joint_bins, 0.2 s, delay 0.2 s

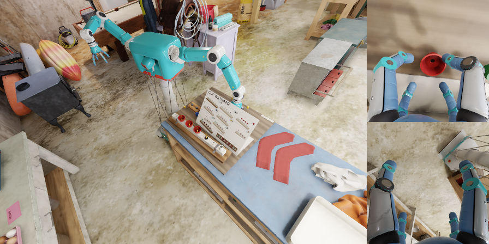R joints -5 127 24 118 131 -84 -54, 310 -374 1237, 1 1 -100, 1 100 1, 126, tips 0 -73 123, 72 0 123, 0 72 123, -72 0 123. L joints 46 108 -131 73 -6 35 43, 60 774 898, 2 0 -100, -61 79 -1, 67, tips 0 40 123, 40 0 123, 0 -41 123, -40 0 123. Torso joints 540. Base. Camera 879 1008 1849, -45 -44 -78, -57 81 -14

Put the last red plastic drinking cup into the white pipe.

128 128 128 128 128 128 128 255 128 128 128 128 128 128 128 128 128 128 128 128 104 118 148 119 136 128 124 136 128 128 128 128 128 128 128 128 128 128 128 128 128 128 128 128
